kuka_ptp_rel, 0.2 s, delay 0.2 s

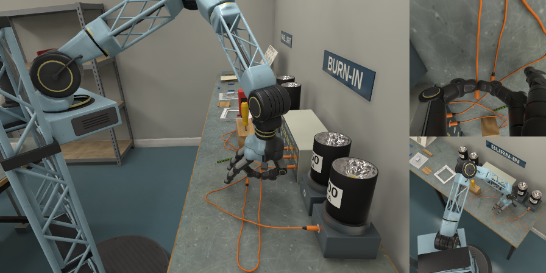R joints 23 61 -48 106 -110 -58 -55, 433 -495 51, 13 18 -97, -57 82 7, 0, tips 0 -13 158, 30 103 172, 0 8 161, -30 103 172. Torso joints 575. Base. Camera -148 -926 547, 58 69 -43, 74 -67 -8

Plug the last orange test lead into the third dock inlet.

PTP_REL {A1 0.39, A2 0.39, A3 -0.69, A4 -0.39, A5 0.51, A6 -1.11, A7 6.15}
GRIP(0.5)
SET_index({index_x 0.0, index_y -2.0, index_z 1.3})
SET_ring({ring_x 0.0, ring_y -1.5, ring_z 0.5})
